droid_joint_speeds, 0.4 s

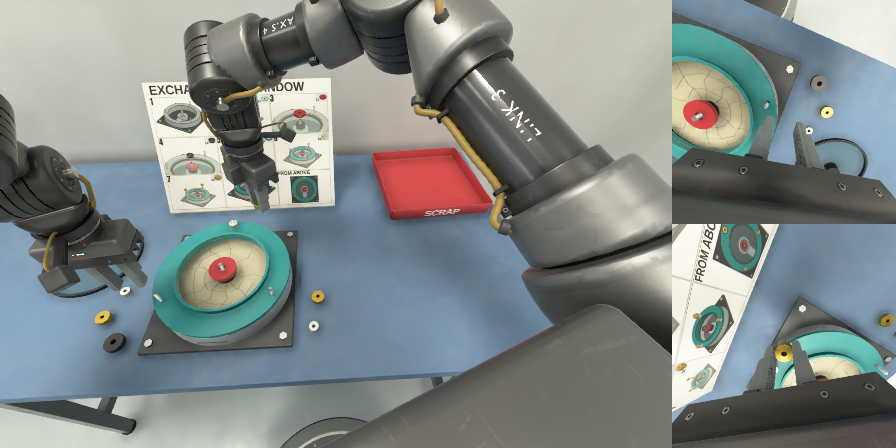R joints 116 -2 -125 76 -60 33 -124, 586 -49 112, 0 0 -100, -92 -39 0, 22. L joints 118 26 -118 114 -67 18 -18, 484 196 111, 0 0 -100, 22 97 0, 28. Torso joints 652. Base. Camera 123 -30 526, 62 -26 -74, -39 -92 0

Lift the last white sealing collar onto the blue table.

[-0.23, 0.58, 0.23, 0.43, -0.23, -0.50, 1.60, 1.00, -0.10, -0.60, 0.00, -0.79, 0.03, 0.24, -0.13, 0.74, 0.002, 0.000, 0.000, 0.000]
